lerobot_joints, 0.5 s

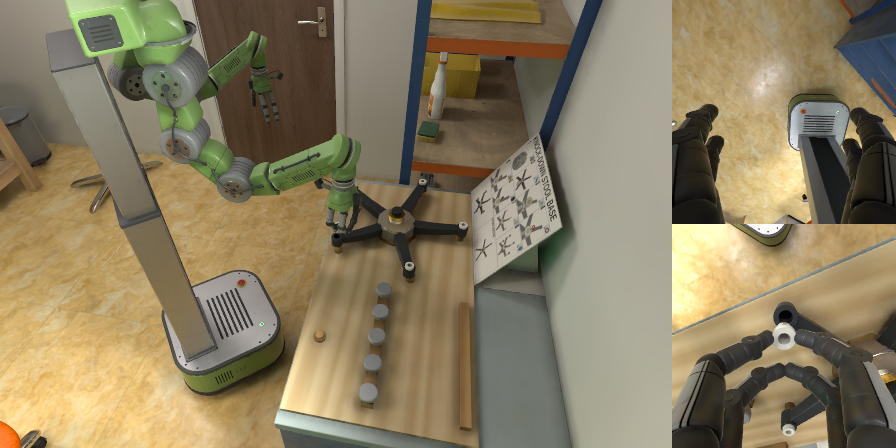R joints 36 -8 39 87 106 163 40, 386 -425 124, -1 -1 -100, 87 49 -1, 18, tips 18 -16 146, 18 18 146, -18 6 142, -18 -6 142. L joints 13 -32 77 65 124 143 -159, 427 276 142, 0 0 -100, 0 -100 0, 126, tips 18 74 147, 18 -74 147, -18 -74 147, -18 74 147. Torso joints 822. Base. Camera -41 -1202 991, 33 64 -70, 88 -48 -2
{"right_j1.pos": 36.4, "right_j2.pos": -8.1, "right_j3.pos": 39.0, "right_j4.pos": 86.9, "right_j5.pos": 106.1, "right_j6.pos": 162.8, "right_j7.pos": 40.4, "right_grip.pos": 14, "right_thumb_x.pos": 18.4, "right_thumb_y.pos": -16.2, "right_thumb_z.pos": 146.1, "right_index_x.pos": 18.4, "right_index_y.pos": 17.5, "right_index_z.pos": 145.8, "right_middle_x.pos": -18.4, "right_middle_y.pos": 6.3, "right_middle_z.pos": 141.9, "right_ring_x.pos": -18.4, "right_ring_y.pos": -5.6, "right_ring_z.pos": 141.8, "left_j1.pos": 12.7, "left_j2.pos": -31.9, "left_j3.pos": 76.9, "left_j4.pos": 65.3, "left_j5.pos": 124.0, "left_j6.pos": 142.7, "left_j7.pos": -158.7, "left_grip.pos": 100, "left_thumb_x.pos": 18.4, "left_thumb_y.pos": 74.0, "left_thumb_z.pos": 146.6, "left_index_x.pos": 18.4, "left_index_y.pos": -74.0, "left_index_z.pos": 146.6, "left_middle_x.pos": -18.4, "left_middle_y.pos": -74.0, "left_middle_z.pos": 146.6, "left_ring_x.pos": -18.4, "left_ring_y.pos": 74.1, "left_ring_z.pos": 146.5, "t1.pos": 822.0, "forward.pos": 0.0, "left.pos": 0.0, "turn_left.pos": 0.0}

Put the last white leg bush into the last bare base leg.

{"right_j1.pos": 36.2, "right_j2.pos": -6.5, "right_j3.pos": 34.4, "right_j4.pos": 89.3, "right_j5.pos": 108.9, "right_j6.pos": 160.3, "right_j7.pos": 43.1, "right_grip.pos": 2, "right_thumb_x.pos": 18.4, "right_thumb_y.pos": -2.8, "right_thumb_z.pos": 140.8, "right_index_x.pos": 18.4, "right_index_y.pos": -1.7, "right_index_z.pos": 138.5, "right_middle_x.pos": -18.4, "right_middle_y.pos": -0.3, "right_middle_z.pos": 138.7, "right_ring_x.pos": -18.4, "right_ring_y.pos": 1.4, "right_ring_z.pos": 138.7, "left_j1.pos": 12.7, "left_j2.pos": -31.9, "left_j3.pos": 76.9, "left_j4.pos": 65.3, "left_j5.pos": 124.0, "left_j6.pos": 142.7, "left_j7.pos": -158.7, "left_grip.pos": 100, "left_thumb_x.pos": 18.4, "left_thumb_y.pos": 74.0, "left_thumb_z.pos": 146.6, "left_index_x.pos": 18.4, "left_index_y.pos": -74.1, "left_index_z.pos": 146.5, "left_middle_x.pos": -18.4, "left_middle_y.pos": -74.1, "left_middle_z.pos": 146.5, "left_ring_x.pos": -18.4, "left_ring_y.pos": 74.1, "left_ring_z.pos": 146.5, "t1.pos": 822.0, "forward.pos": 0.0, "left.pos": 0.0, "turn_left.pos": 0.0}
